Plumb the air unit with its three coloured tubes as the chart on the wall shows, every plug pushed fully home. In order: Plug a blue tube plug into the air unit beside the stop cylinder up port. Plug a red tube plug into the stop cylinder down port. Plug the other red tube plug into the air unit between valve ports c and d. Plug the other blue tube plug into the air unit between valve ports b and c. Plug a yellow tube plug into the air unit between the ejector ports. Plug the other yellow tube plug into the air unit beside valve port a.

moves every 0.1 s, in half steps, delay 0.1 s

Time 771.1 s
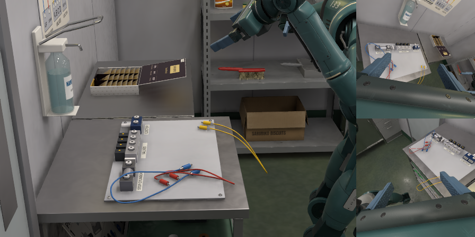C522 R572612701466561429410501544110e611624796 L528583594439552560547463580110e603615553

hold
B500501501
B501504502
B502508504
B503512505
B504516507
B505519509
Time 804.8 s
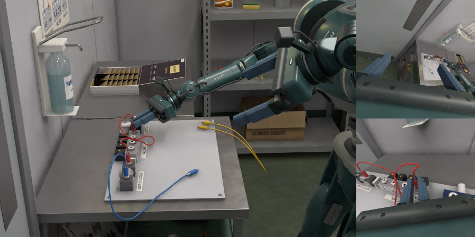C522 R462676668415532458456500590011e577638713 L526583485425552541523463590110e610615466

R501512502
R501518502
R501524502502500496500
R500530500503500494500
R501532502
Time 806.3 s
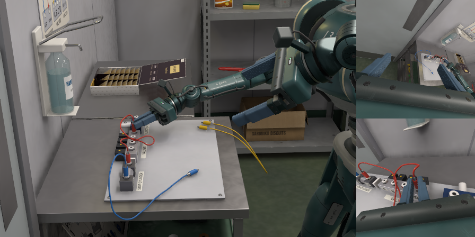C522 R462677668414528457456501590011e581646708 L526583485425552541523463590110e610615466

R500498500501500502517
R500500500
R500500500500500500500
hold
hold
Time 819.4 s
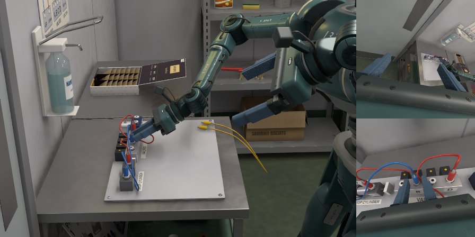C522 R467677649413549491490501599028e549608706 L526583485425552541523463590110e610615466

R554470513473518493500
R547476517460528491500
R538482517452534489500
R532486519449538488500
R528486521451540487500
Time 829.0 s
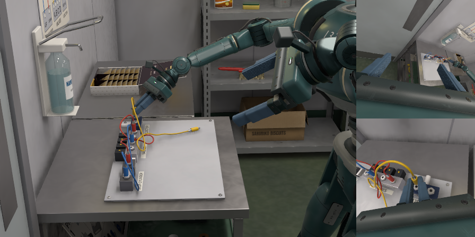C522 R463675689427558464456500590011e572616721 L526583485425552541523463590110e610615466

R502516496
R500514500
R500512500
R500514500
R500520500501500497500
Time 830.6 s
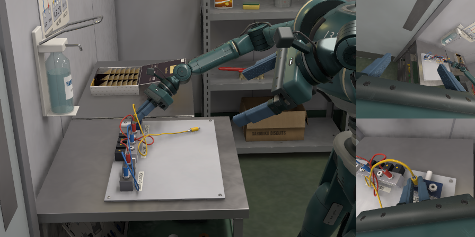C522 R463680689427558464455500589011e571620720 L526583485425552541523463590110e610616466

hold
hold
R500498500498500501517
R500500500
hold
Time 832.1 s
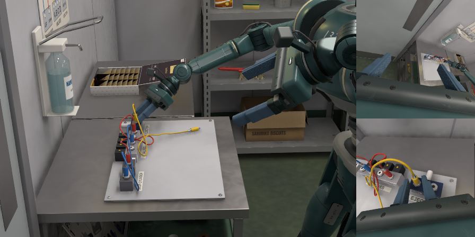C522 R463680688427558463455500589028e572620720 L526583485425552541523463590110e610615466

R519490510
R539478519504498500500
R549474520520486502500
R545474518536470507500
R537478511549456509500
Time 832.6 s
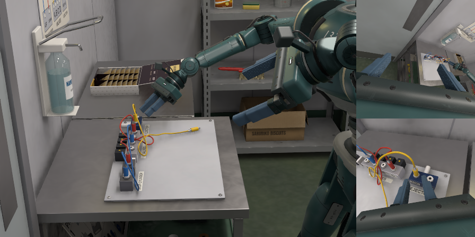C522 R471675692429561464449491585028e577615725 L526583485425552541523463590110e610615466

R527482507557448511500
R521486504560442511500
R520490502557442511500
R519490501554440510500
R519490501553436508500e494484501
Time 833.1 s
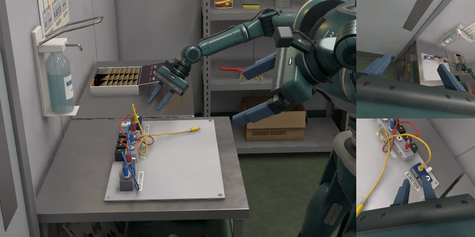C522 R479671694442574466419448526028e581609727 L526583485425552541523463590110e610615466

R519492501551434508500
R516492500549432509500
R518494499546432508500
R518492499544430509500
R517494497541428506500
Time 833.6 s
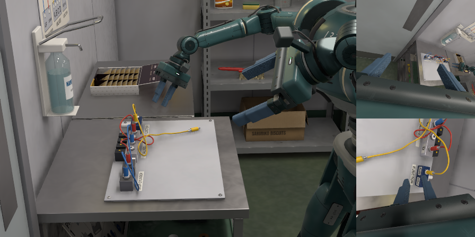C522 R484668694457585469431447450028e579607727 L526583485425552541523463590110e610615466

R515494498540426505500
R515496498536424507500
R518498499534424506500
R519496496532424502500
R519496496529422502500
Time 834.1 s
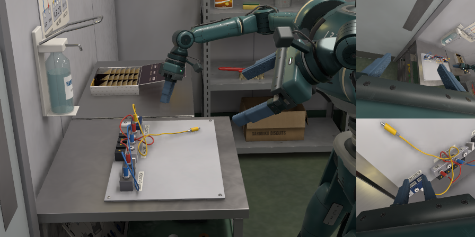C522 R488667693471592473482467407028e576607726 L526583485425552541523463590110e610615466

R519498496526420501500e484496493
R517498497523420503500e482496492
R519498496520418502500e482496492
R519500496518418499500
R519500496515418498500
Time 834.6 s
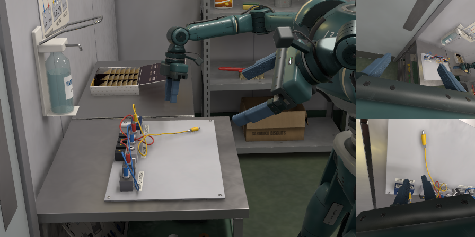C522 R493667692488597478554488416028e572607724 L526583485425552541523463590110e610615466

R520502495512416497500
R520502495510416497500
R518502494507418496500
R520504495501418495500
R522506494499416494500
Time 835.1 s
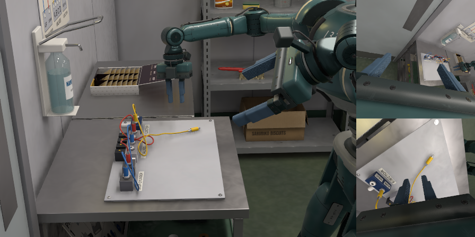C522 R499667691508598485599490486028e566608721 L526583485425552541523463590110e610615466

R522508494498416492500e482498489
R520508495496416493500e480496489
R519508496493418492500
R522510494490418490500
R521514492486418487500
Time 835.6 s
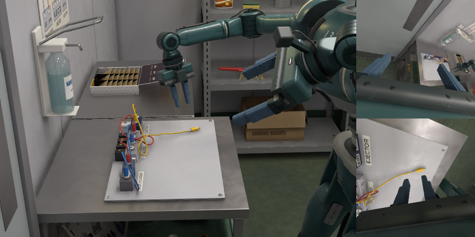C522 R504669689523597491583485554028e563608718 L526583485425552541523463590110e610615466

R519516493483420487500
R522520494481422488500
R522524494479424487500
R520528495479430487500
R515532494481442488500e484510484
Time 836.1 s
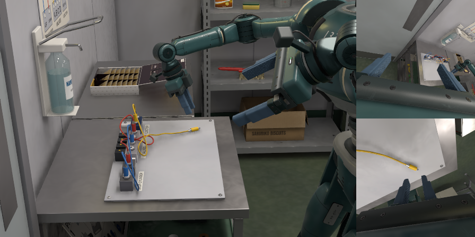C522 R511675687541591498516495599028e558612714 L526583485425552541523463590110e610615466

R511540496489466493500
R505540497
R504528500
R500508500500500500500
hold
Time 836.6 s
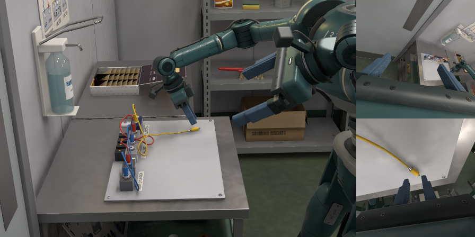C522 R512683687544590499501500600028e556615712 L526583485425552541523463590110e610615466

R500500500
R500502500500498500500
R502512499500490500500
R502524499501482502500
R502530499501484502500
R500530500500490500500
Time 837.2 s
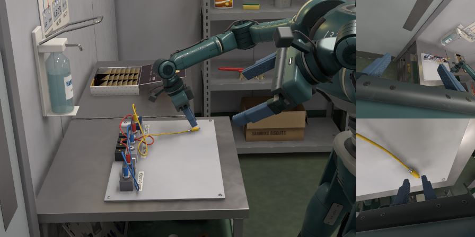C522 R513686687544590503494500600028e556616711 L526583485425552541523463590110e610615466

R500524500
R500518500
hold
hold
hold
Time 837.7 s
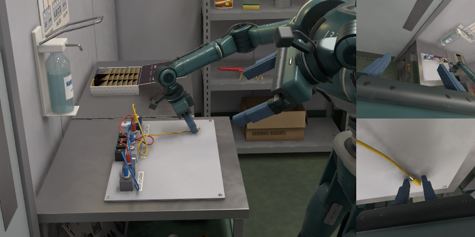C522 R513691687544590505489500599028e555618709 L526583484425552541523463590110e610615466

R500506500501500502472
hold
hold
hold
hold
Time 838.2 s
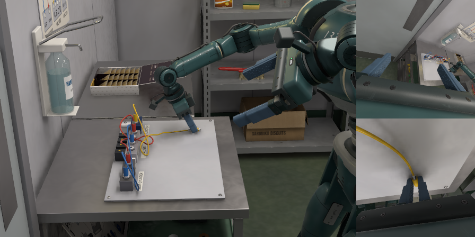C522 R513691686543590504489500599012e555618709 L526583484425552541523463590110e610615466

hold
hold
hold
R499482503
R496458500
R484436484499502510500
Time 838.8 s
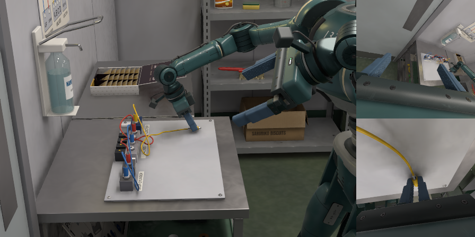C522 R512688686543590505489500599011e555617710 L526583485425552541523463590110e610616466

R473428469497500518500
R458426455497500530500e499466510
R447434448496500537500
R442442444495500542500
R440452440494500545500
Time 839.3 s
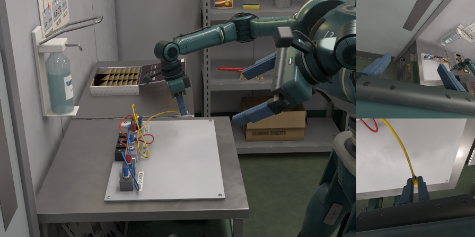C522 R502670676519598502489500599011e556610712 L526583485425552541523463590110e610615466

R437460439495500547500
R433466437495500551500
R434474439493500552500
R435480440493500555500
R437486444494500557500
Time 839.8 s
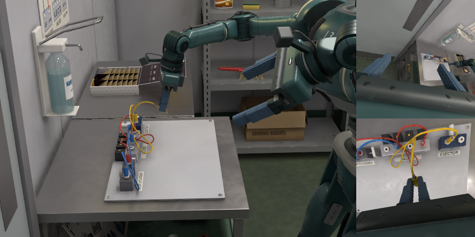C522 R483660658468595497490500599011e554609711 L526583485425552541523463590110e610615466

R438490446494498557500
R443500450494498557500
R446508455493500560500
R450518462493500560500
R456528468494500554500
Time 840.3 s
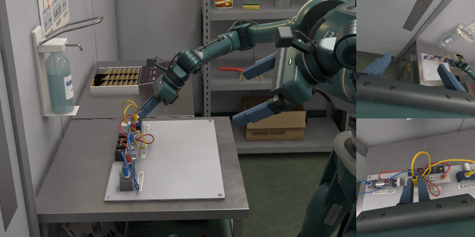C522 R468660645427568492490500599011e554616709 L526583485425552541523463590110e610615466

R467538480496500544500
R479546487498500532500
R490546494500500516500
R495540499500500504500
R498526501
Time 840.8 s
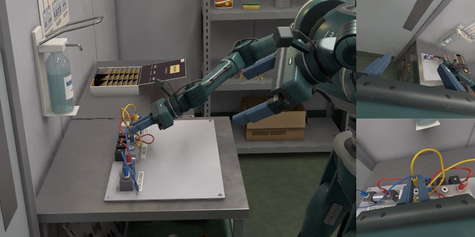C522 R462670641411544490489500599011e556630704 L526583485425552541523463590110e610615466

hold
hold
hold
hold
R499508491499500505500
R499516482498500508500
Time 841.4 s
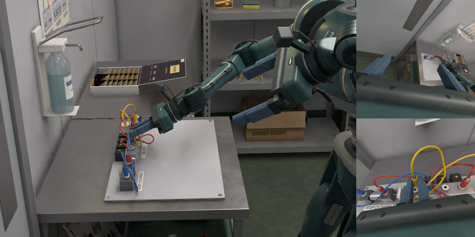C522 R462673640410543490489500599011e557632703 L526583485425552541523463590110e610615466

R498520485500500507500
R499518494
R500518500
R500514500
R498516501499500498500
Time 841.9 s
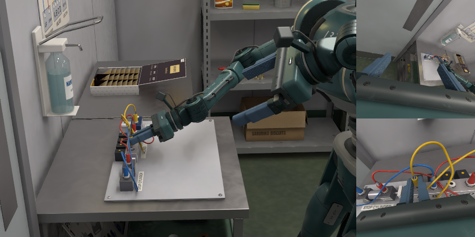C522 R462677639409540490489500599011e558636700 L526583485425552541523463590110e610615466

R497522499500500496500
R498526501
R498532501501500495500
R498534501500500493500
R498528501500500493500
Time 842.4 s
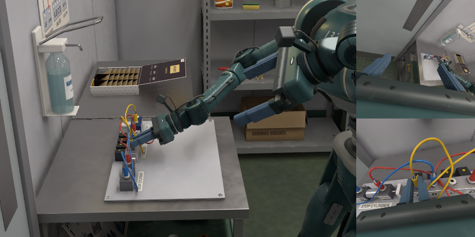C522 R462679639409540490489500599011e558637699 L526583485425552541523463590110e610616466

hold
hold
R498516501501500497500
R498506501500500500500
R498500501
R497496499
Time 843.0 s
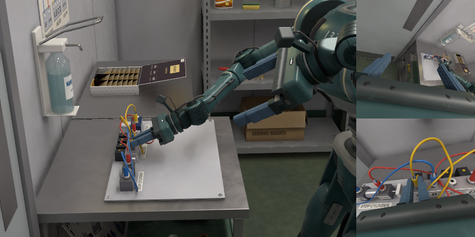C522 R462679639409540490489500599011e558637699 L526583485425552541523463590110e610616466

hold
hold
R498498501499500503511
R500500500
hold
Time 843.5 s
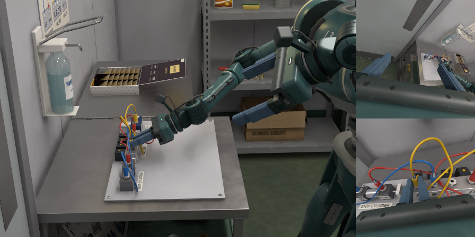C522 R461679639409540490489500599017e557637700 L526583485425552541523463590110e610615466

hold
hold
R500500500
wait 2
R520490502500500500509
R544478504499500498500
R562462508500500493500
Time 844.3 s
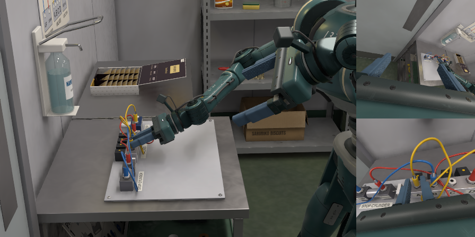C522 R463678639409540490489500599023e559637701 L526583485425552541523463590110e610615466

R572446509502500487500
R570434508503500477500
R567428507502500468500
R554428506504500467500
R544434504505500472500
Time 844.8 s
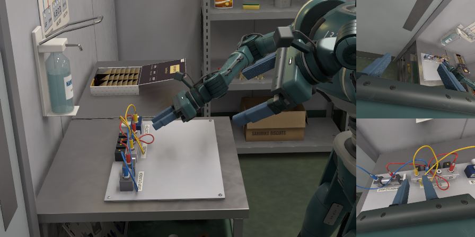C522 R483661641418557491489500599031e562623713 L526583485425552541523463590110e610615466

R534446503502500480500
R524458502500500488500
R512476500501500495500
R502492499e497490502
Re497490502
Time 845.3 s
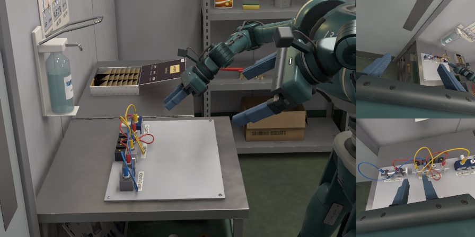C522 R490650642426567492489500599031e560617714 L526583485425552541523463590110e610615466

hold
hold
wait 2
R498498501
hold
hold
